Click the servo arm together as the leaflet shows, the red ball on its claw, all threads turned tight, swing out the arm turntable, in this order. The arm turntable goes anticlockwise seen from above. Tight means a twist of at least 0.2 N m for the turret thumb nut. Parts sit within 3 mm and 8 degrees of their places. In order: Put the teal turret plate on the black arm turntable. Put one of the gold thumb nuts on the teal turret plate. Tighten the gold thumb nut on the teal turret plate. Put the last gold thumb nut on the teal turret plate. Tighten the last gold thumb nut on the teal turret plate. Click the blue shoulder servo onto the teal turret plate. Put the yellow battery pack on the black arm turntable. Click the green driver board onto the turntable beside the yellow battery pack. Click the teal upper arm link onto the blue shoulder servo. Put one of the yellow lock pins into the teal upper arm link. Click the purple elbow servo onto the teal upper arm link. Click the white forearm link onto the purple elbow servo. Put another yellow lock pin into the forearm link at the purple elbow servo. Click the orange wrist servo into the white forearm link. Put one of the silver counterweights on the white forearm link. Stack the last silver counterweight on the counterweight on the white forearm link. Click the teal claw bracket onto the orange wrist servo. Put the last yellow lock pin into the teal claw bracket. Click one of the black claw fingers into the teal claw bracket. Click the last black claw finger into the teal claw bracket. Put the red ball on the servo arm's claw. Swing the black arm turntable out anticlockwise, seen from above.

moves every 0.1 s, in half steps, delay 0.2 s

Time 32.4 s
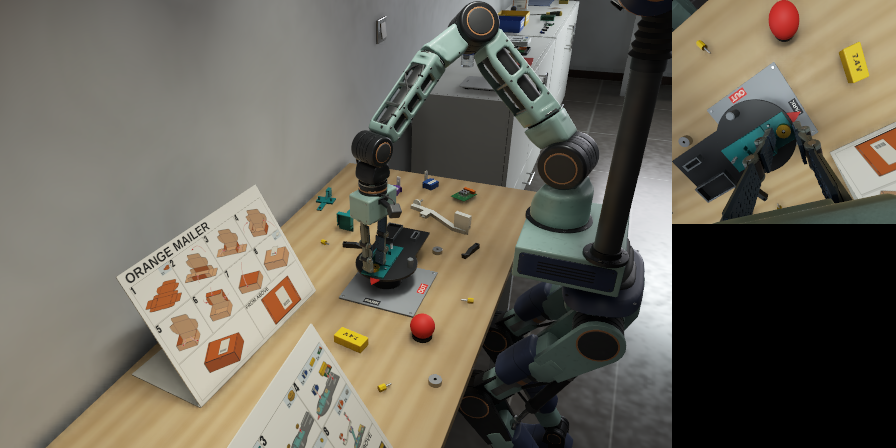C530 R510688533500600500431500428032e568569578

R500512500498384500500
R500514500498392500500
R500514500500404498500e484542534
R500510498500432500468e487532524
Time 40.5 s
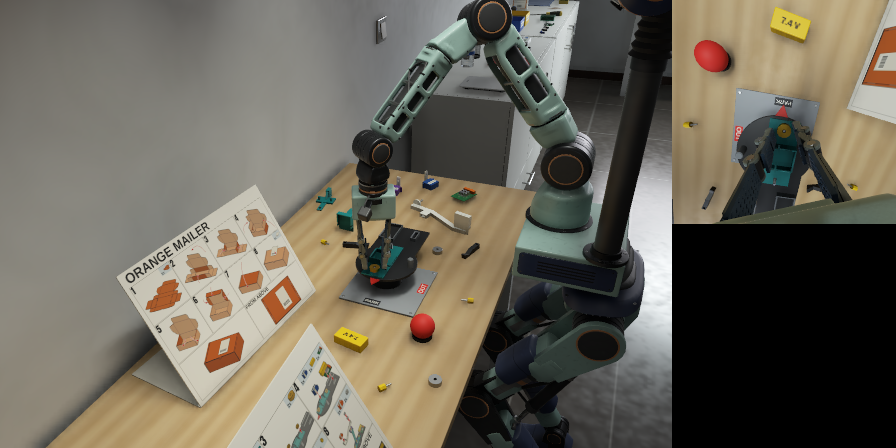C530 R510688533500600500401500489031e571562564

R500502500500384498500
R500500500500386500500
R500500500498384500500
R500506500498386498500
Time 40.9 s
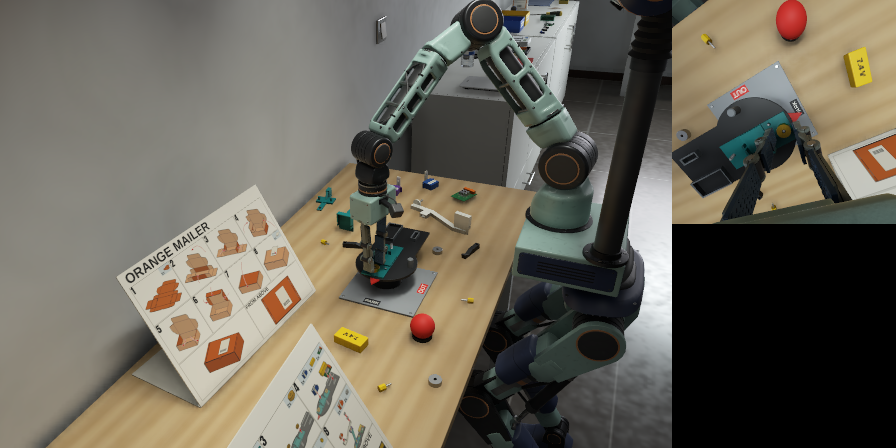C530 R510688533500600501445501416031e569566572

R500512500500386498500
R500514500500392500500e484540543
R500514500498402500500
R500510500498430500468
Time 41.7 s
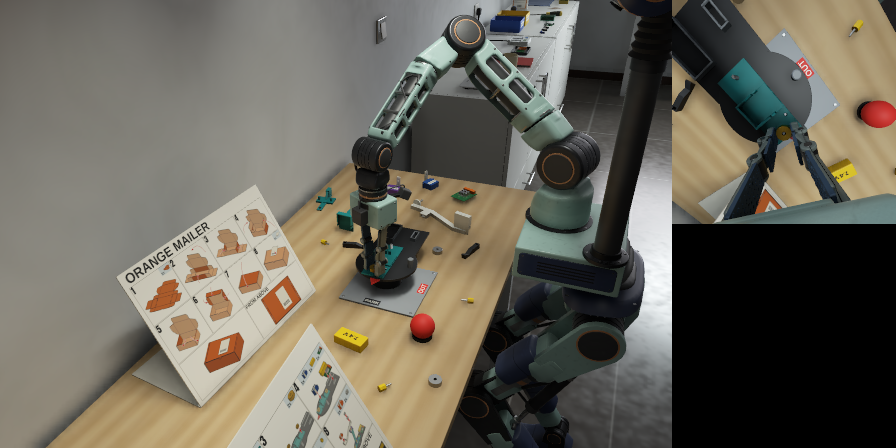C530 R510691533500600500565500424024e564578588

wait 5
R500502500
hold
hold
R500502500500538500500
R500502500500576500500
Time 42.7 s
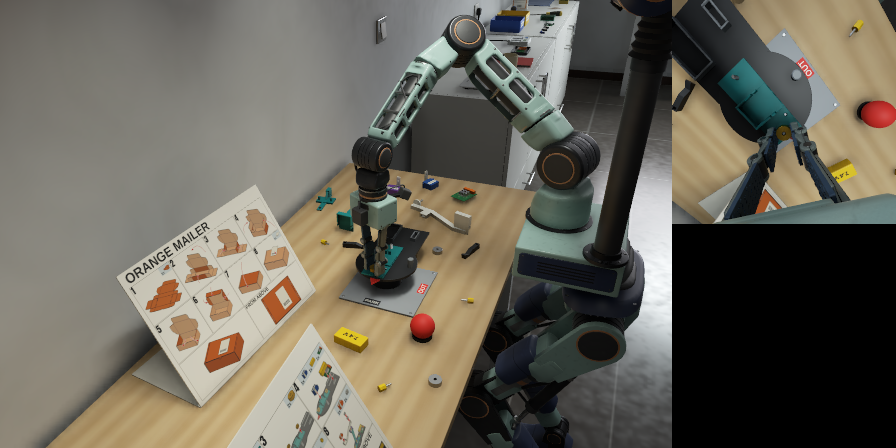C530 R510691533500600500565500424023e564578588

R500502500500600500500
R500502500502612500500
R500502500502616500500
R500502500502618500500
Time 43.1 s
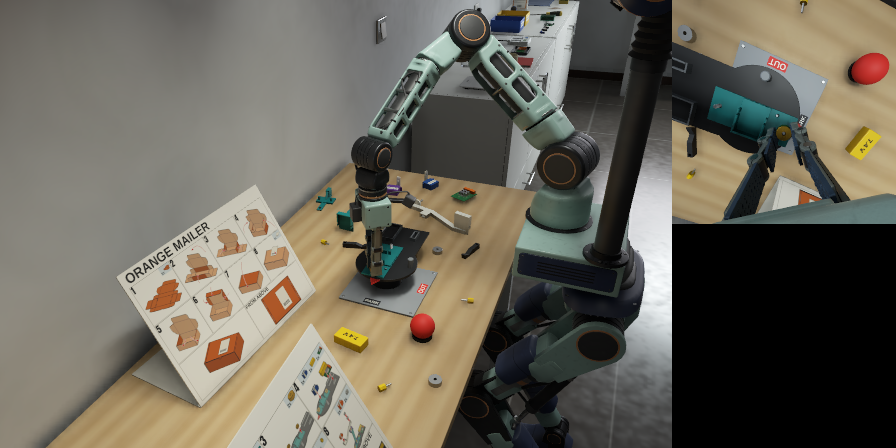C530 R510691534500600500512500401023e565574583

R500502500502616500500
R500502498502618502500
R500502498502618502500
R500500498502616500500
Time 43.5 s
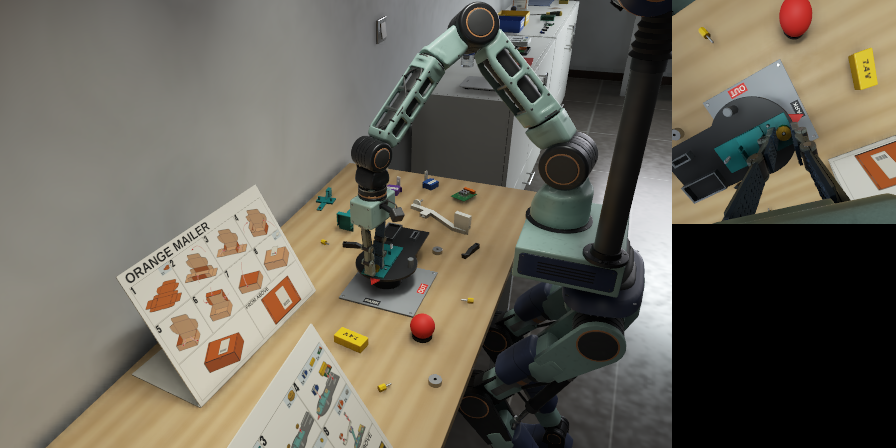C530 R510691534500600500430500429023e567568574

R500500498502616500500
R500500498502616500500
R498500498500616500500
R498500498500616502500
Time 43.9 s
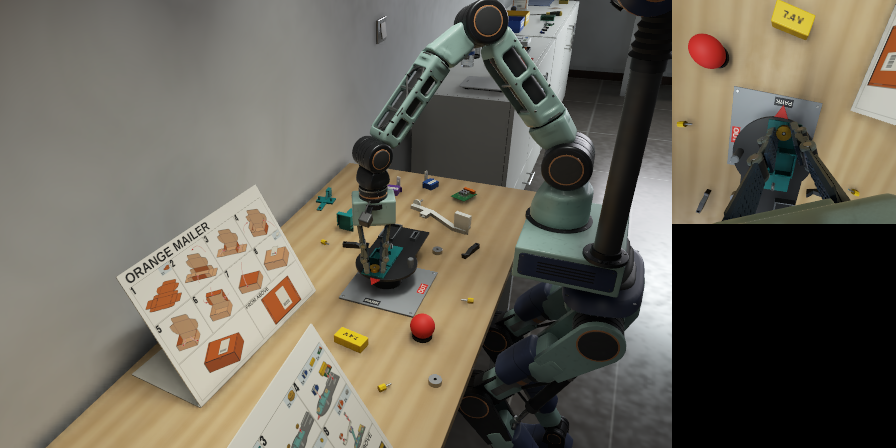C530 R511691534500600500400500510023e569564564

R498500498502618502500
R498500498502616502500
R498500498500616502500
R498500498500618502500
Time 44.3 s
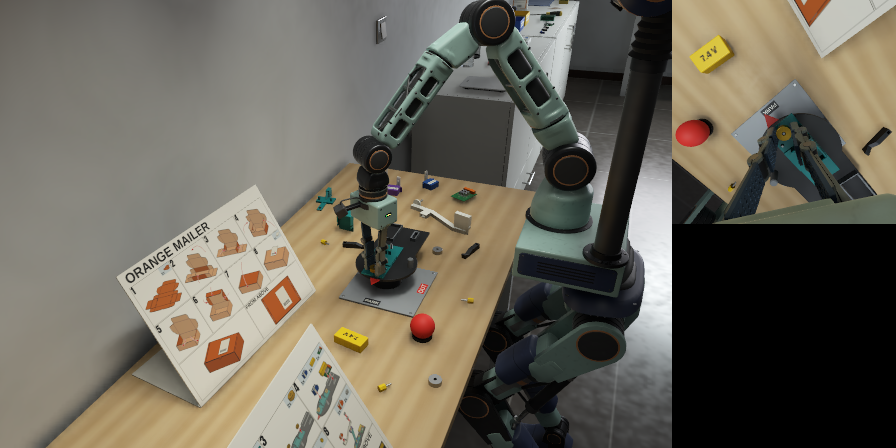C530 R511692534500600500444500583023e570562556

R498500498502616502500
R498500498502616500500
R498500500502618500500
R498500500502618502500
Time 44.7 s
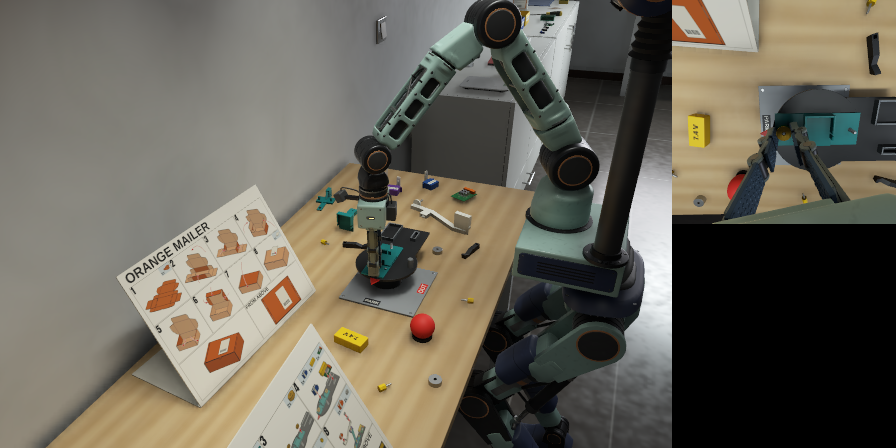C530 R511692533500600500529500596023e571560549

R498500500502616502500e503498475
R498498500502618502500
R498498500500618502500
R498498500500618502500
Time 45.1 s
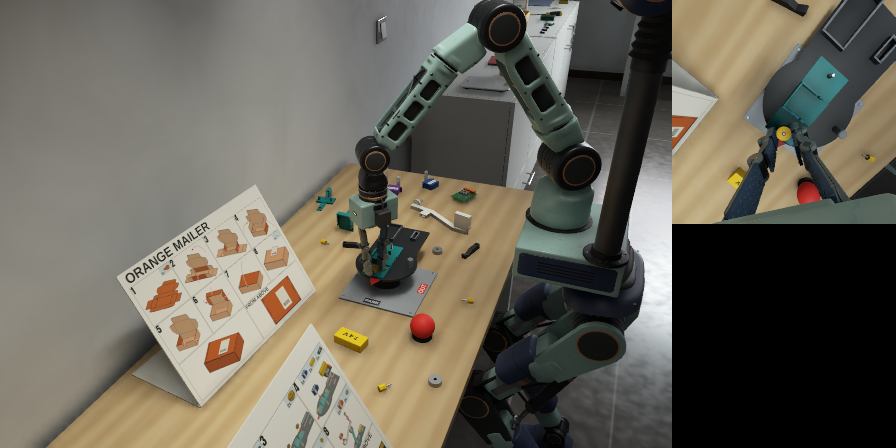C530 R511692533500600500593500537023e572560542

R498498500502616502500
R498498500502614502500
R498498500502616502500
R498498500502614502500
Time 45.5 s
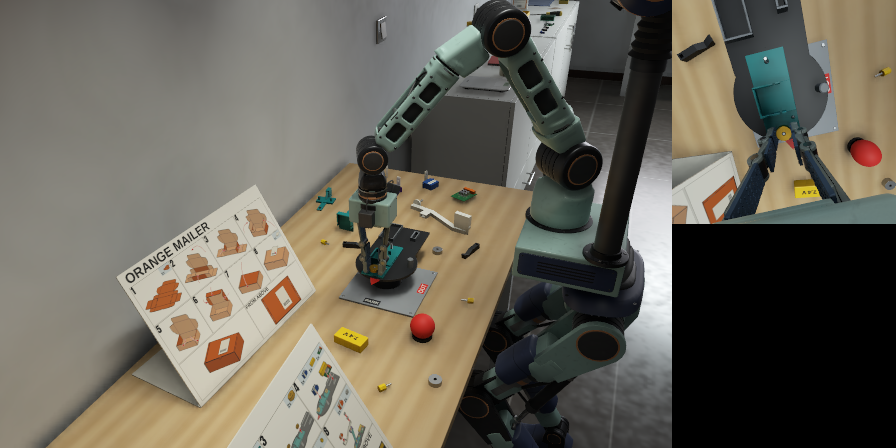C530 R510692533500600500587500451023e573560536

R500498500502606502500
R500498500502588502500e507506463
R500498500502552502500
hold
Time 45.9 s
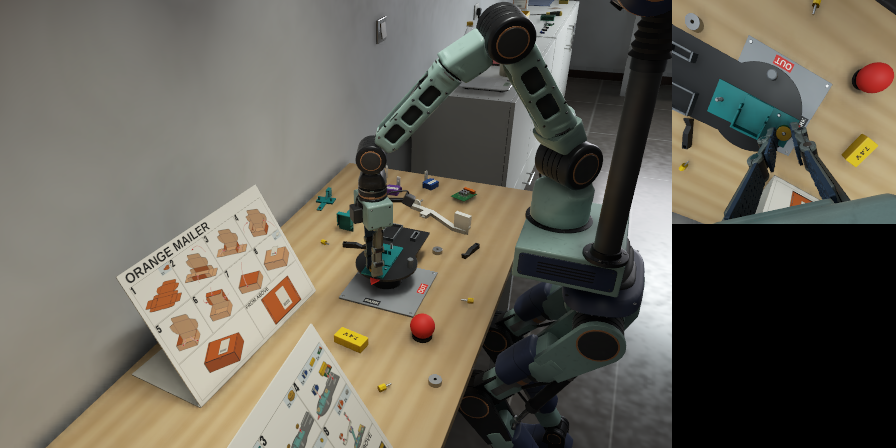C530 R510692533500600500524500403023e573561529

hold
hold
R500498500500500500510
R500498500500500500509
hold
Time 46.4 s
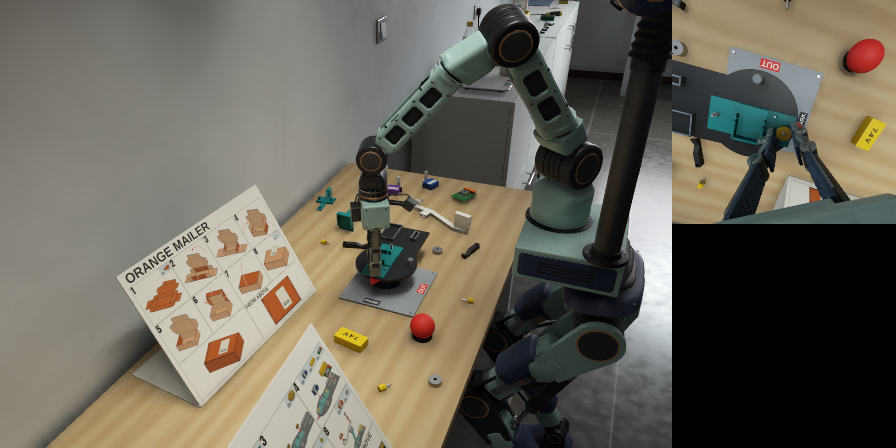C530 R510692534500600500509500400023e574562526

R500500500
R500498500500480500500
R502492500500444498500
R502488500500414498500
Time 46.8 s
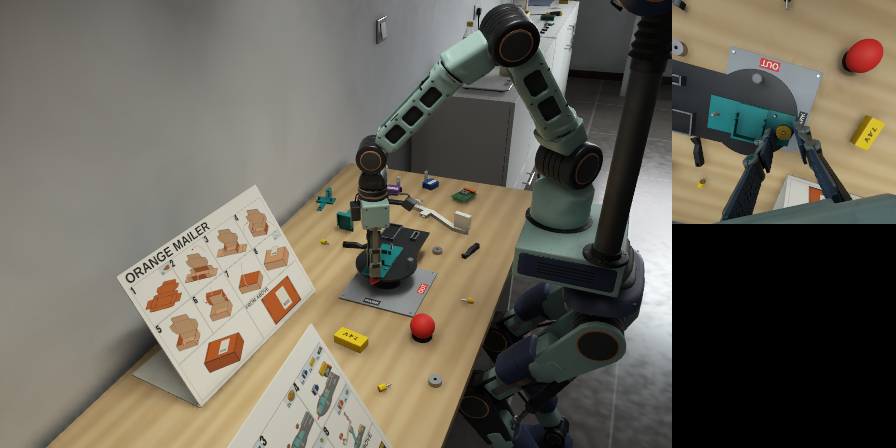C530 R510692533499600500509500400032e574562526

R500486500500396500500
R500488500500388500500
R500494500500384500500
R498498500500384498500
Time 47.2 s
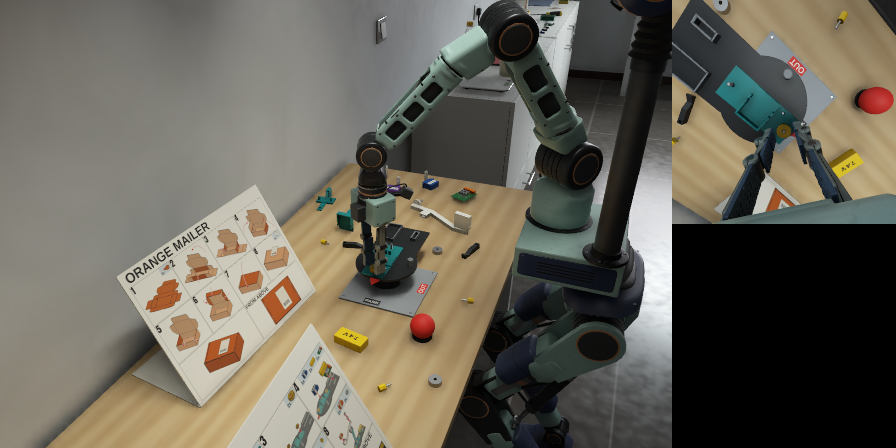C530 R510689533500600500562500422032e575560531

R500500500500384498500
R500500500498386500500
R500500502498386500500
R500500502500384498500
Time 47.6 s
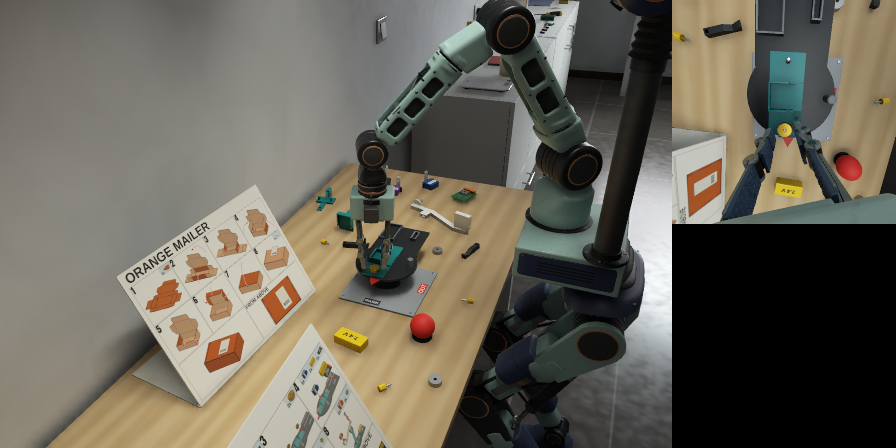C530 R510688533500600501600500499032e575559537

R500500500500384498500
R500500498500384498500
R500500500500384500500
R500502500498384500500
